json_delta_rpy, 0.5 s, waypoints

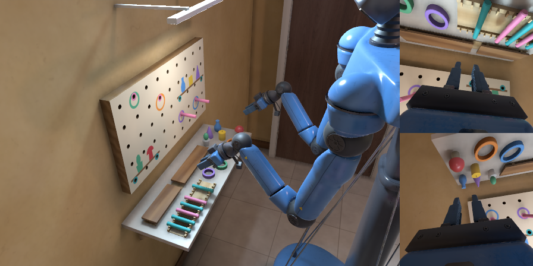R 513 -401 178, 76 0 -65, 0 100 0, 27. L 572 48 145, 74 0 -67, 0 100 0, 27. Base. Camera 143 951 949, 36 -76 -54, -91 -41 -5

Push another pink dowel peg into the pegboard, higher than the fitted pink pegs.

{"right": {"position": {"x": 0.0, "y": -0.1, "z": -0.1}}, "left": {"position": {"x": -18.0, "y": 93.0, "z": -82.1}, "rotation": {"roll": 0.1, "pitch": 0.0, "yaw": 0.2}}, "base": {"forward": 0.1, "left": 0.0, "turn_left": 0.0}}
